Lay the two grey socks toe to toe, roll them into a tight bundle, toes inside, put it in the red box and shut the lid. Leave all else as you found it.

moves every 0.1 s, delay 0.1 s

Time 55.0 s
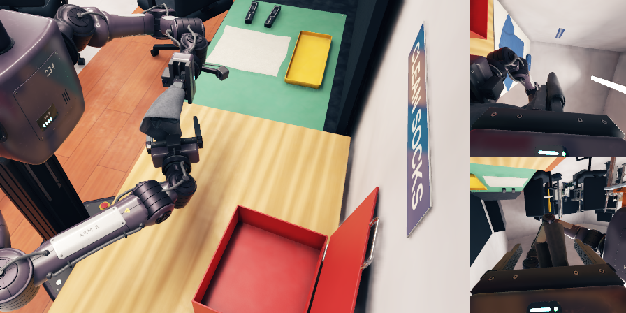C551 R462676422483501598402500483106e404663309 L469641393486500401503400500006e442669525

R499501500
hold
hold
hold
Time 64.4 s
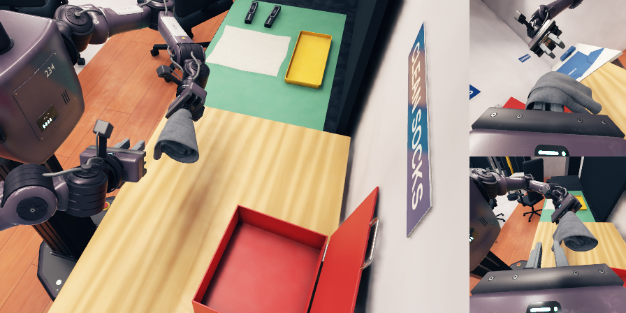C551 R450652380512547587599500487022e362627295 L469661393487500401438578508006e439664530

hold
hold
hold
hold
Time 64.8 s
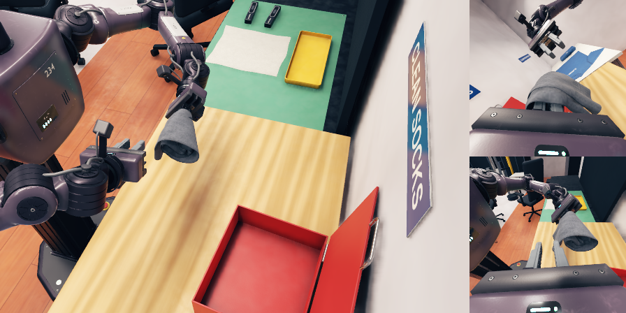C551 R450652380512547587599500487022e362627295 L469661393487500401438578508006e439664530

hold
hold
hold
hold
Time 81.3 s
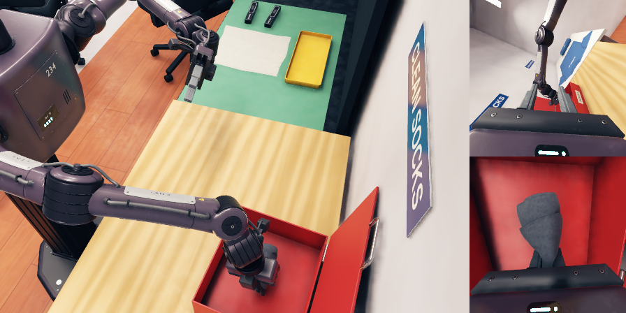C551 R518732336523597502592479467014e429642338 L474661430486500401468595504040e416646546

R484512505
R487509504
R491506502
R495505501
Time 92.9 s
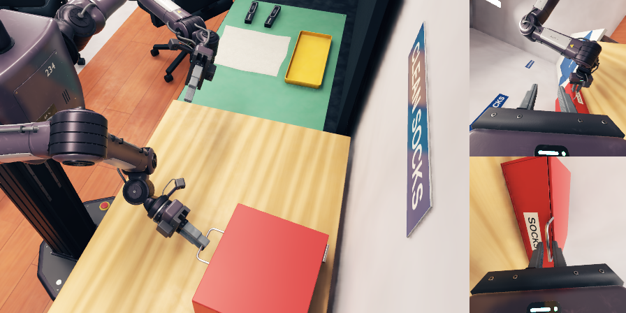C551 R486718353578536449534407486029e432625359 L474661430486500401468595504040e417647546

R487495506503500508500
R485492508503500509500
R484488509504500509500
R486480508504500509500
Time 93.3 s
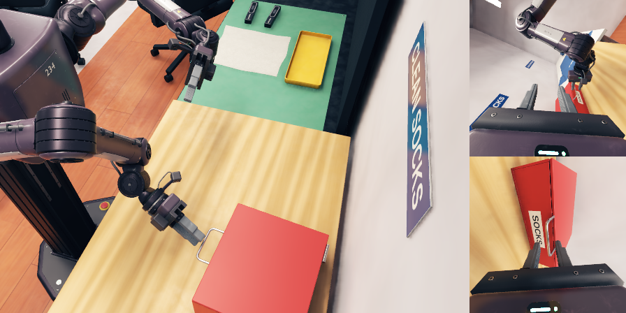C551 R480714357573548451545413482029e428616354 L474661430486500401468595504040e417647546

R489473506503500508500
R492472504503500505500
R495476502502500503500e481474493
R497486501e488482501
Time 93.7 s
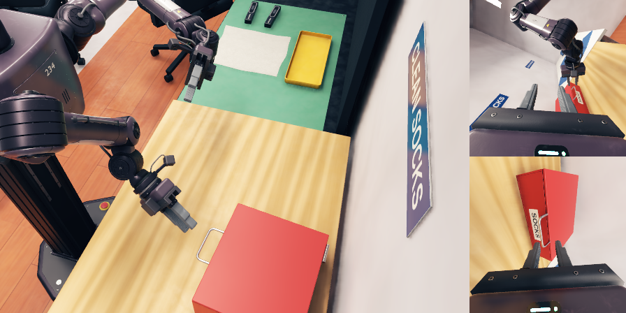C551 R476703359568557454554418478029e420604348 L474661430486500401468595504040e417647546

hold
hold
hold
hold
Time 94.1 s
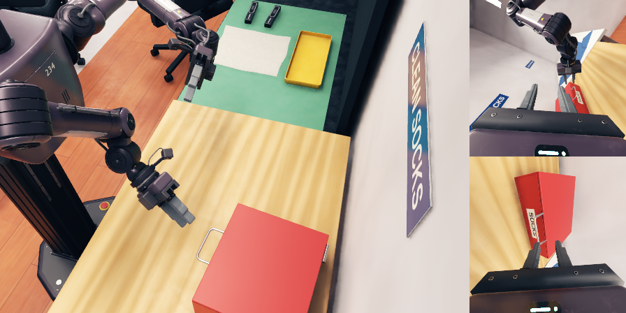C551 R476701360567558454554419478029e419602349 L474661430486500401468595504040e417647546

hold
hold
hold
R499500499
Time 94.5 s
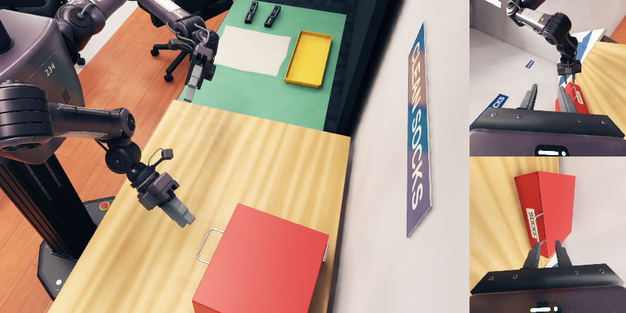C551 R476701359567558454554419478029e419602349 L474661430486500401468595504040e417647546

hold
hold
hold
hold
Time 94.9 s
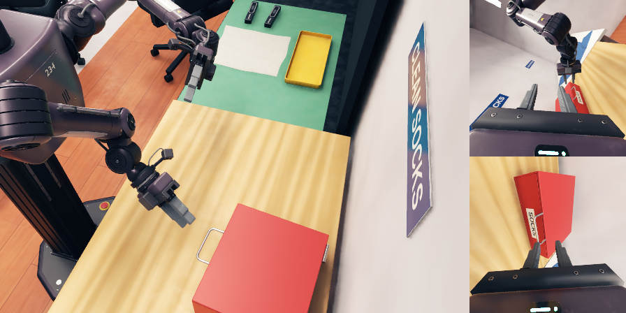C551 R476700359567558454554419478029e419602349 L474661430486500401468595504040e417647546

done
